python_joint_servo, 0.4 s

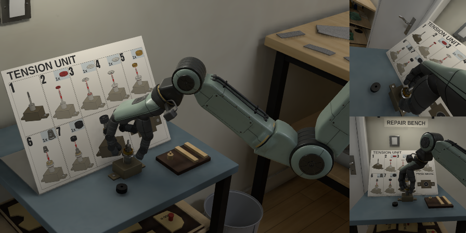R joints -71 19 104 -3 -83 4, 271 577 67, 2 4 -100, 40 92 4, 42, tips 20 25 149, 31 86 150, 8 86 150, -13 48 78. Torso joints 648. Base. Camera -924 693 850, 86 -16 -49, -14 -99 8
arm.servo_j([-1.236, 0.326, 1.815, -0.049, -1.455, 0.062])
arm.gripper.move(0.042)
arm.move_thumb(0.020, 0.025, 0.149)
arm.move_index(0.031, 0.086, 0.150)
arm.move_middle(0.008, 0.086, 0.150)
arm.move_ring(-0.013, 0.048, 0.078)
torso.move(0.648)
base.move(0.000, 0.000, 0.000)

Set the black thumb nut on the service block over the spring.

arm.servo_j([-1.236, 0.341, 1.834, -0.049, -1.489, 0.060])
arm.move_middle(0.008, 0.087, 0.150)
arm.move_ring(-0.013, 0.049, 0.079)
